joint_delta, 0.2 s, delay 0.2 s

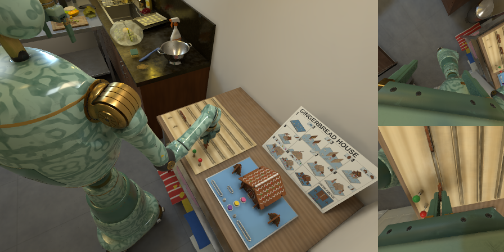R joints 3 17 27 96 62 -131 -22, 320 -470 96, 0 0 -100, 71 -70 0, 6. L joints 136 51 -110 117 158 -112 99, 347 223 520, 0 0 -100, 0 -100 0, 110. Torso joints 533. Base. Camera -287 -529 942, 62 16 -77, 29 -96 3

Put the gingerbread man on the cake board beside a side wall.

R460520567532559460480501 L500500500501500501501500
